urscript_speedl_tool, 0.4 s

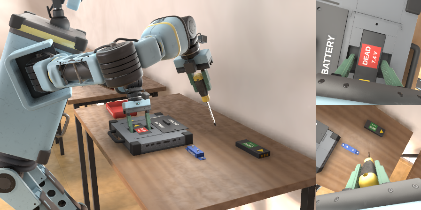R 132 301 1226, 31 93 19, 88 -20 -43, 33. L -100 543 1524, 11 95 -30, -93 -1 -38, 66. Base. Camera 584, -1 28 96, 100 5 0

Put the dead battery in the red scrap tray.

speedl(in_tool([0.000, 0.000, 0.000, 0.00, 0.00, 0.00]), a=5) # right
rq_move(255) # right
speedl(in_tool([0.000, 0.000, 0.001, 0.00, 0.00, 0.00]), a=5) # left
rq_move(195) # left
set_base([0.000, 0.000, 0.000])
